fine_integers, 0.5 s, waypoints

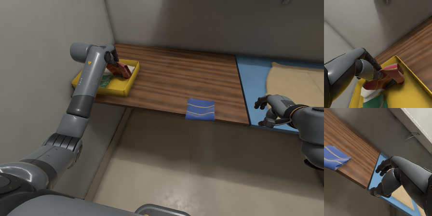R 514 -279 118, 25 0 -97, 97 0 25, 50, tips 17 13 124, 27 80 125, 6 80 125, -13 40 67. L 730 383 118, 37 -2 -93, -93 -2 -37, 0, tips 16 -36 125, 24 -53 126, 6 -53 126, -14 -43 56. Base. Head 11 50. Camera 125 15 547, 62 13 -77, 20 -98 0
51424,-27902,11818,20873,20908,2661,5044,1664,1326,12377,2657,7999,12461,560,8040,12459,-1312,4045,6687,72970,38315,11785,-20369,20100,-4038,14,1635,-3601,12528,2396,-5275,12558,560,-5256,12627,-1361,-4334,5601,0,0,0,1994,8805

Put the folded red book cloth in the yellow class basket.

51422,-27892,11822,20871,20906,2660,5029,1654,1342,12378,2640,7943,12440,560,7970,12486,-1314,4044,6697,70219,38350,10669,-20826,20499,-3421,17,1929,-6351,11528,2299,-3904,12062,560,-4029,11995,-1340,-4276,5625,2,2,2,1995,8813
